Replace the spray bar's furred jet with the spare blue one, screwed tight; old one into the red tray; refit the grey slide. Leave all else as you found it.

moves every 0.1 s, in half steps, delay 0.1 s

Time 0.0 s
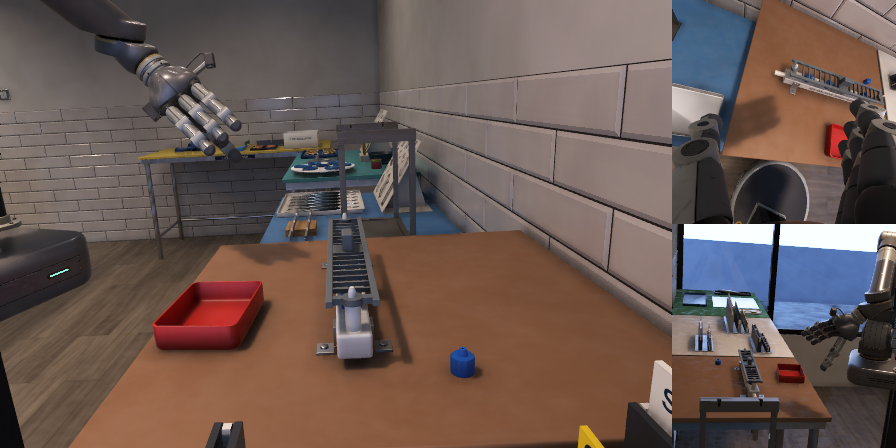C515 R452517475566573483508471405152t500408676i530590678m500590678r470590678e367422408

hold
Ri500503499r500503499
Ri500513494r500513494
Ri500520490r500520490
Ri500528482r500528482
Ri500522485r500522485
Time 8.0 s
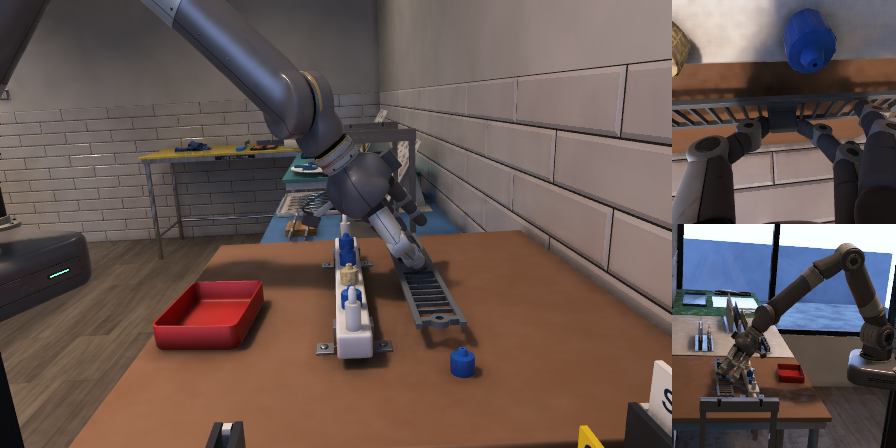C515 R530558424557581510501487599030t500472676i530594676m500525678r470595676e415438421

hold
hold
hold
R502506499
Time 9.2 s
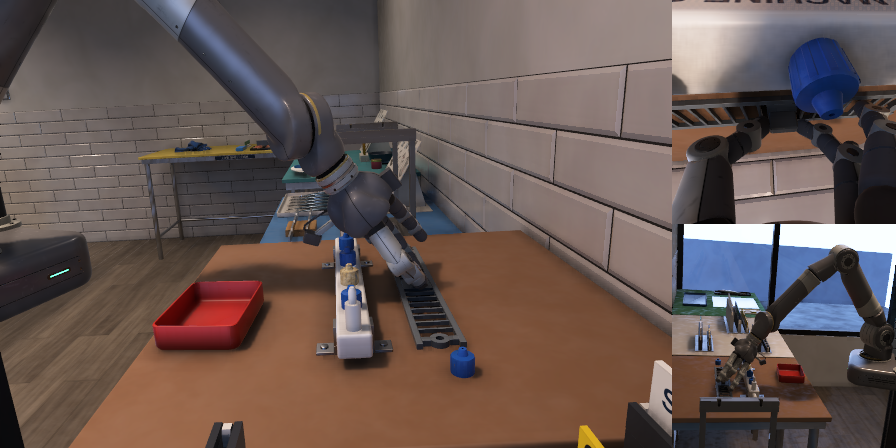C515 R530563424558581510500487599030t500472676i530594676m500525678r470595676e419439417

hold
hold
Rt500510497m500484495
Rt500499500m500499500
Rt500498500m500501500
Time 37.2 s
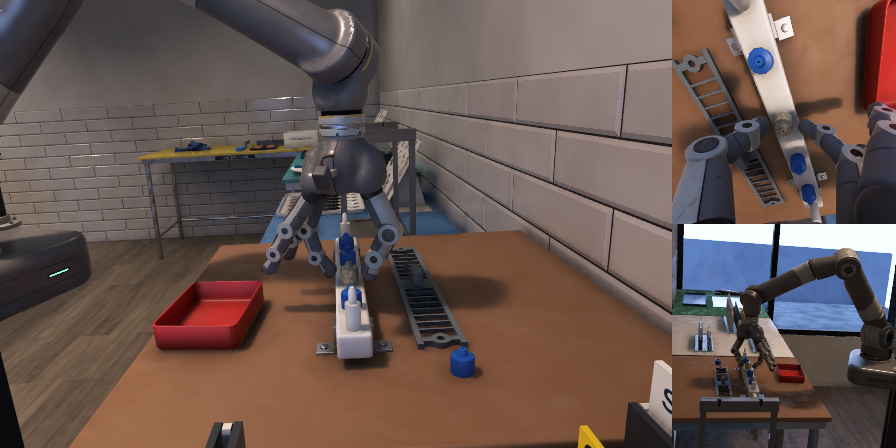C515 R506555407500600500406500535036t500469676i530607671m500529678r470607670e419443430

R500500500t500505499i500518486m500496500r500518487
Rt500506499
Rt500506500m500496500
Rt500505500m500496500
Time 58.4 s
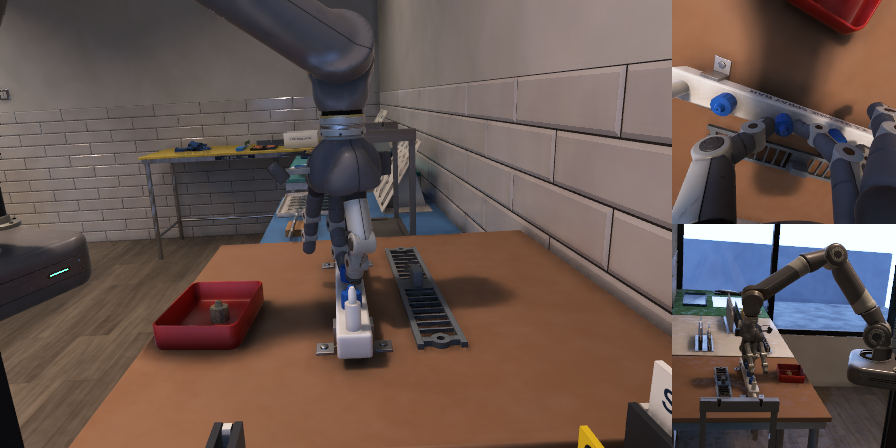C515 R505555406500600500491500600018t500478675i530607670m500519677r470607670e420440387

R499502498499602498500
R499502498498602501500
R499502498498602501500
R499502498500602500500
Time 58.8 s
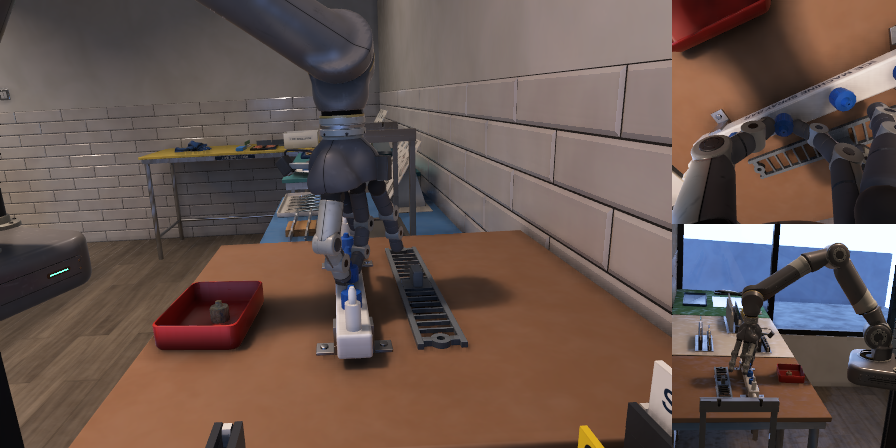C515 R506555406500600500564500577018t500478675i530607670m500519677r470607670e419439393

R497502499500604500500
R498502501500602500500
R498502501498602501500
R498502501498602501500
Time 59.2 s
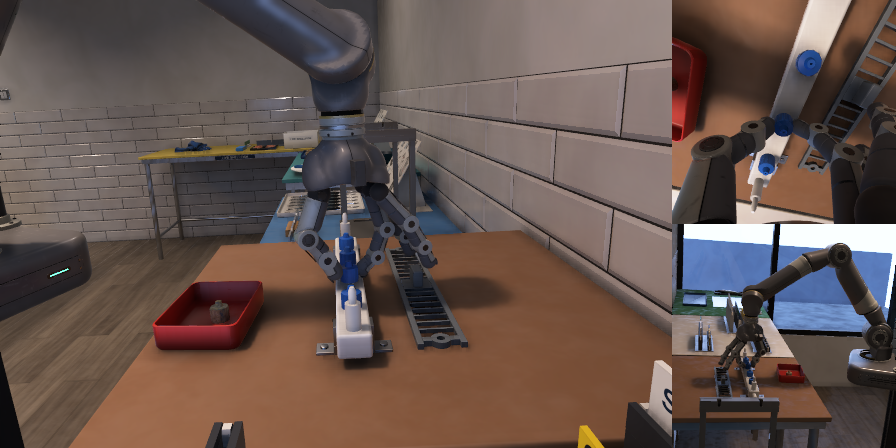C515 R506555406500600500600500509018t500478674i530607670m500519677r470607670e419438398

R498504501500602500500
R497502499500602500500
R498502501500602500500
R500504500500602500500
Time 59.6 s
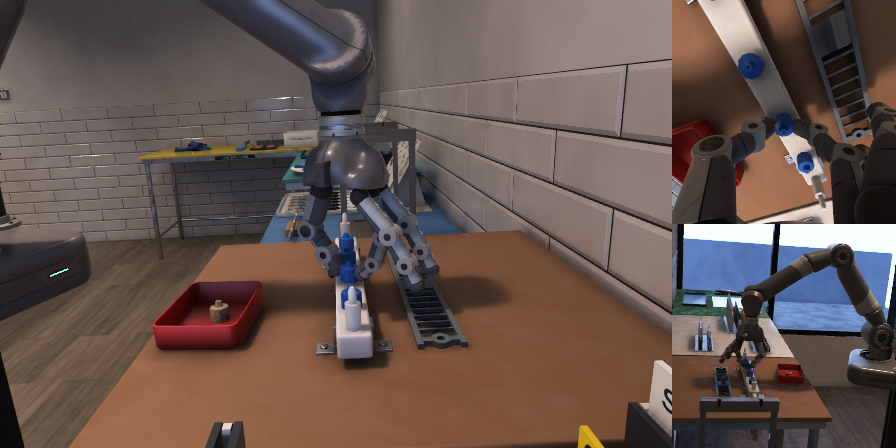C515 R506555406501600499577499436018t500478675i530607670m500519677r470607670e419438403

R498502501500602500500
R500502500501602502500
R500504500502602499500
R500502500500602500500
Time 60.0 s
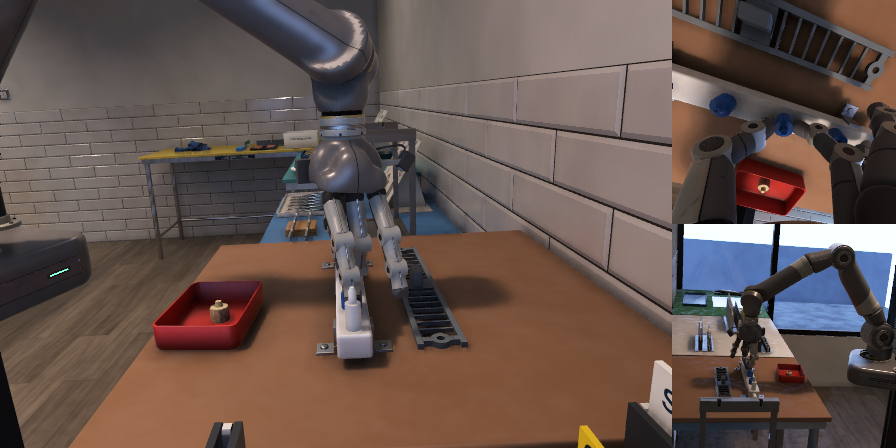C515 R505555406500600500508500400018t500478675i530607670m500519677r470607670e419438408

R500502500500604500500
R500504500500606500500
R500502500500606500500
R500502500500608500500
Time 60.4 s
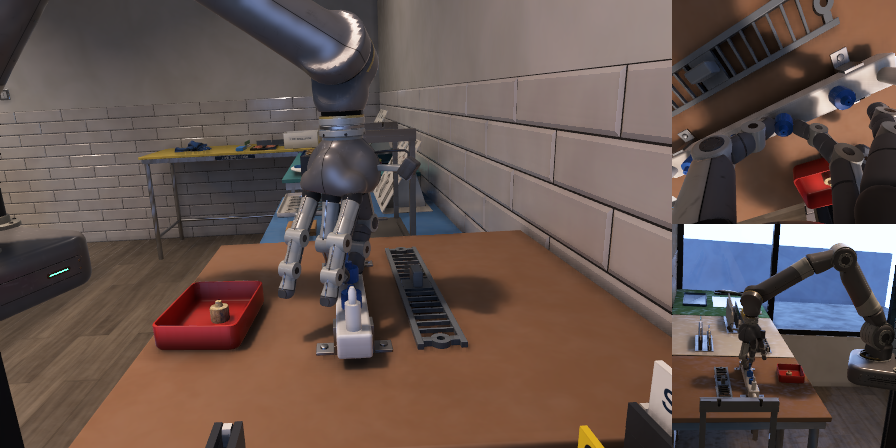C515 R505555406500600500433499425018t500478675i530607670m500519677r470607670e419439414

R500502500499608498500e500502520
R500502500499606498500
R499502498502606499500
R500502500500602500500
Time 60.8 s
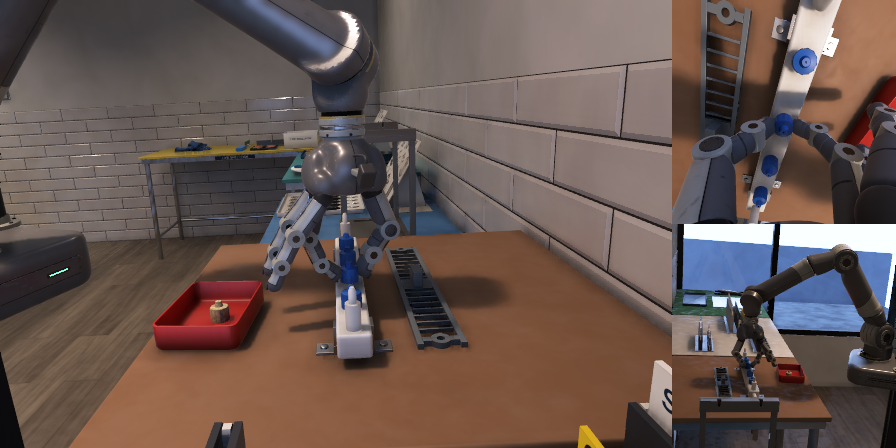C515 R505555406500600500400500498018t500478675i530607670m500519677r470607670e419440419

R500502500500566500500
R499502498499524498500
hold
hold
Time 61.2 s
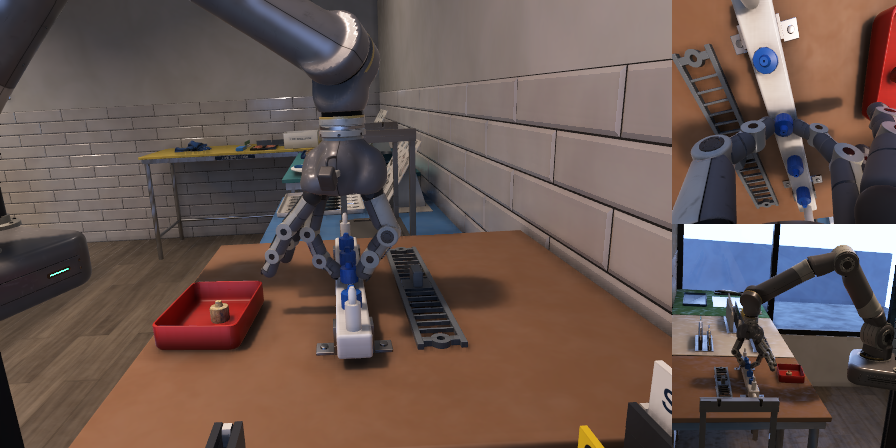C515 R505555406500600500404500529018t500478675i530607670m500519677r470607670e419440422

Rt500510495m500477489
Rt500488500m500508499
Rt500483499m500507498
Rt500482499m500508498
Rt500492500m500511500
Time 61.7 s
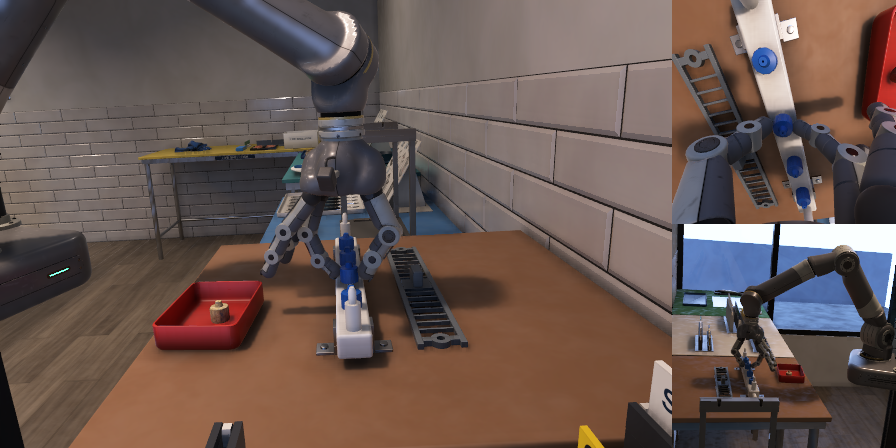C515 R505555406500600500404500528033t500467674i530607670m500524675r470607670e419440422

Rt500503501m500505502
Rt500508502m500502503
hold
Rm500498501
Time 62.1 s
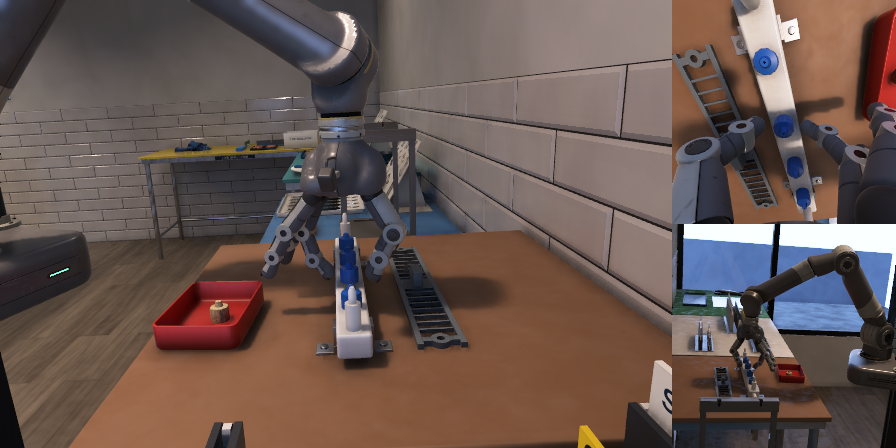C515 R505555406500600500404500528041t500466675i530607670m500530677r470607670e419440422

hold
hold
hold
R500498500500456500500
R501496502501410502500
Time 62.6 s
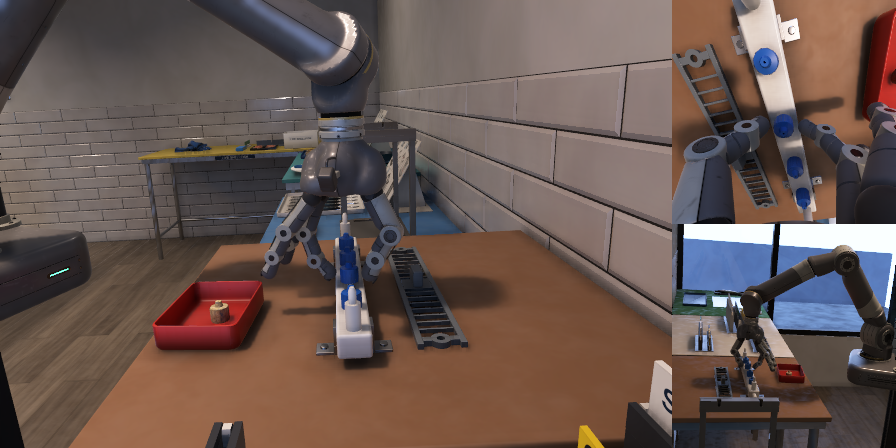C515 R505555406500600500404500528036t500469676i530607670m500529678r470607670e419440422

R502496499501396502500
R502500499500396500500
R500500500500396500500
R498498501500396500500
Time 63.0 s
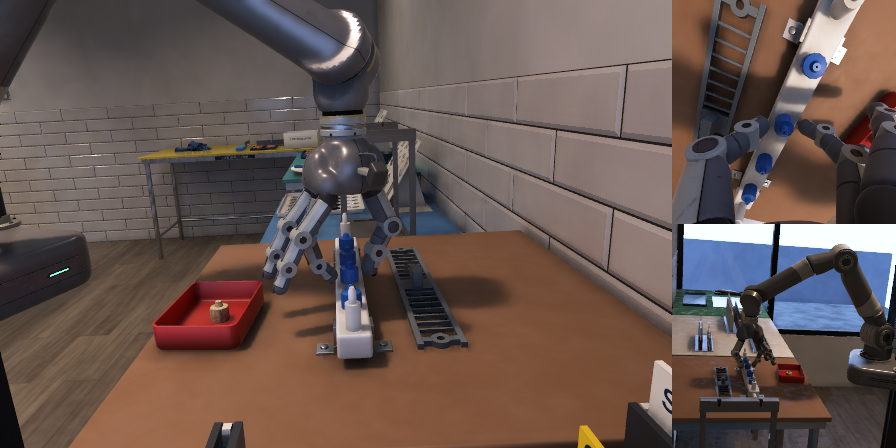C515 R506555406500600499415500447036t500469676i530607670m500529678r470607670e419439415

R500498500500396500500
R500500500501396502500
R500502500501396502500
R499500498502396499500
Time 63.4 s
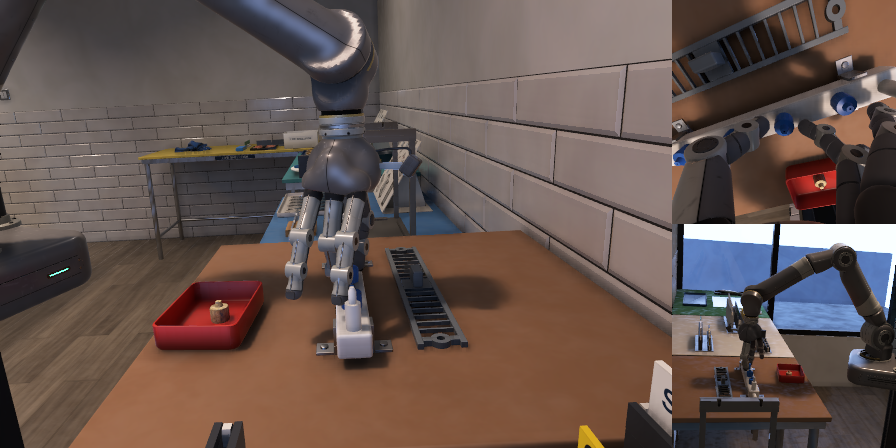C515 R505555406500600499479499402036t500469676i530607670m500529678r470607670e419438409

R499500498502396499500
R500500500500396500500
R500500500501396502500
R500500500501396502500
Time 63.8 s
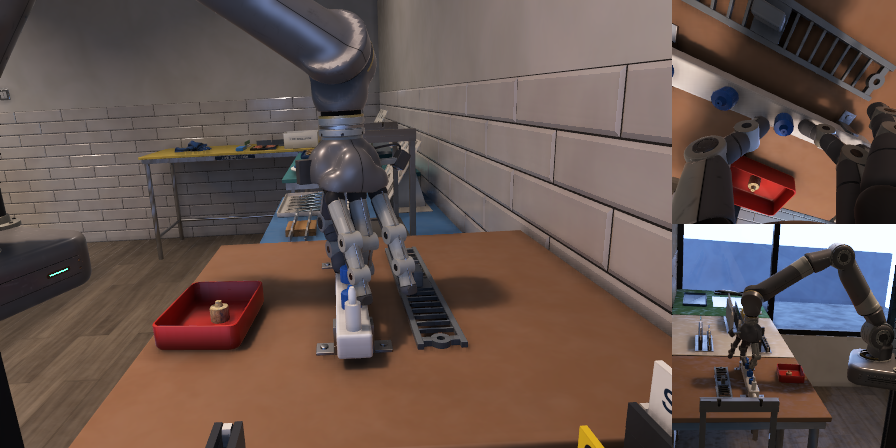C515 R506555406500600500557499418036t500469676i530607670m500529678r470607670e419438404

R499500498500396500500
R500500500500396500500
R500500500500396500500
R500500500500396500500
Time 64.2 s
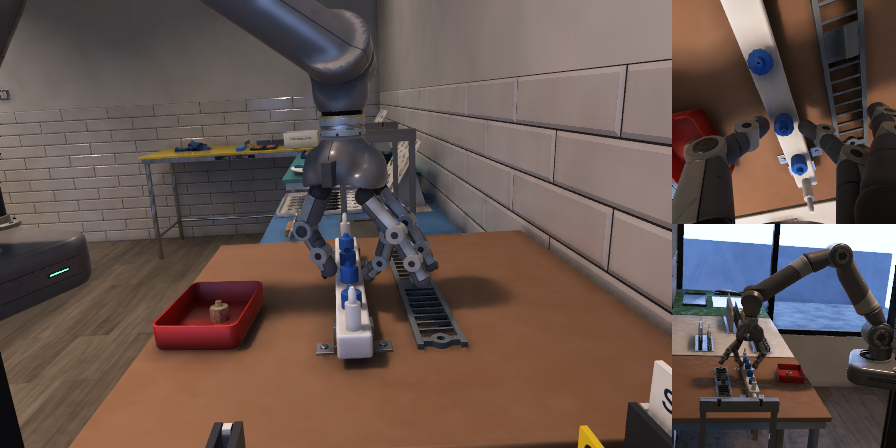C515 R505555406500600500599500484036t500469676i530607670m500529678r470607670e419438399

R500500500500396500500
R500500500500396500500
R499500498501396502500
R499500498501398502500
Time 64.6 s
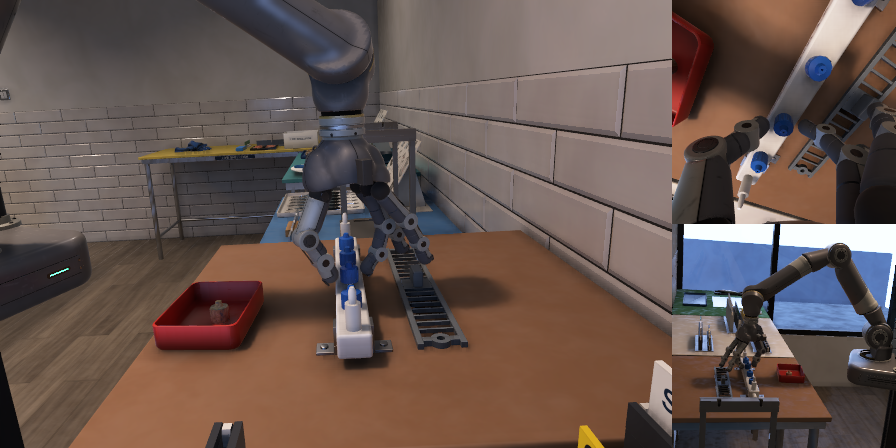C515 R506555407500600500586500552036t500469676i530607670m500529678r470607670e419439395

R500498500500398500500
R500498500500396500500
R500500500500396500500
R502502499500396500500
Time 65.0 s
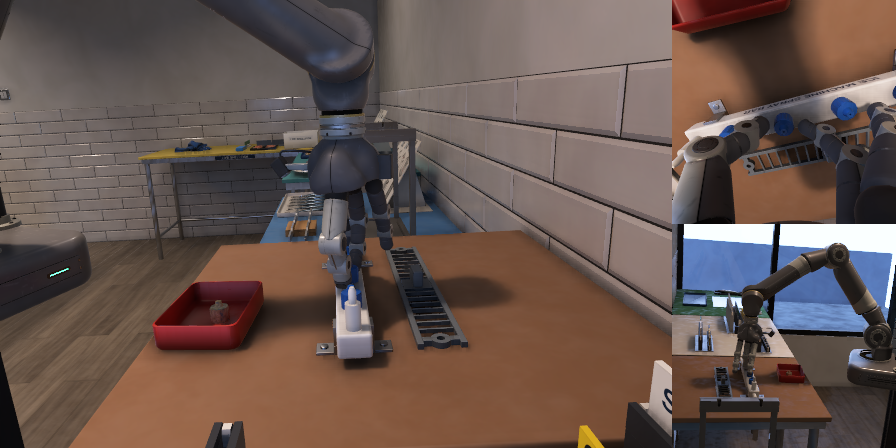C515 R505554406500600500523500597036t500469676i530607670m500529678r470607670e420440390

R500500500500396500500
R500498500500396500500
R500500500500396500500
R500502500500396500500
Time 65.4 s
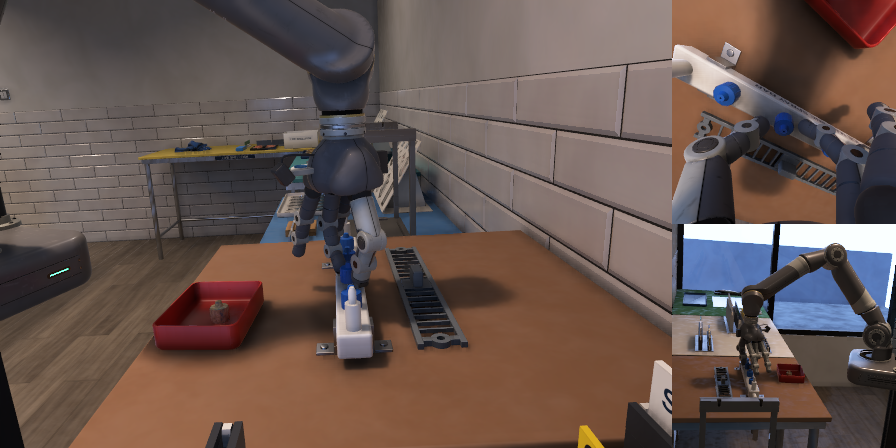C515 R506554406500600500437500578036t500469676i530607670m500529678r470607670e420442383

R500500500500396500500
R500500500500404500500
R500500500500442500500
R500500500500480500500
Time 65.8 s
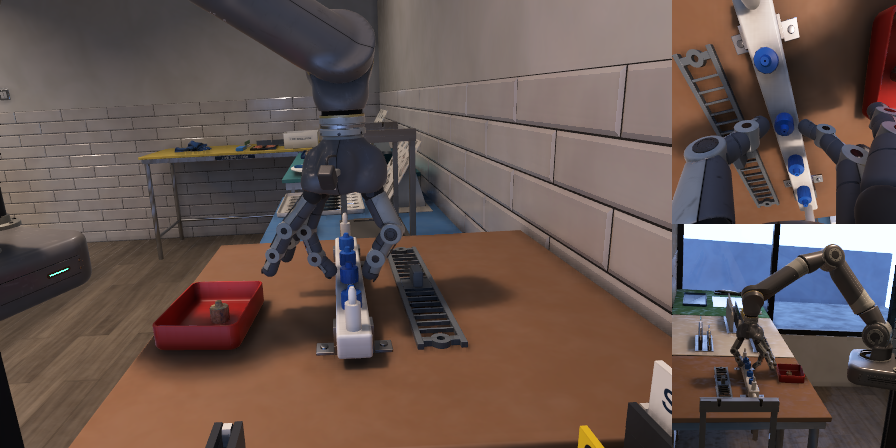C515 R506555406500600500401500516036t500469676i530607670m500529678r470607670e421443378

hold
hold
Rt500510500m500491501
Rm500483494
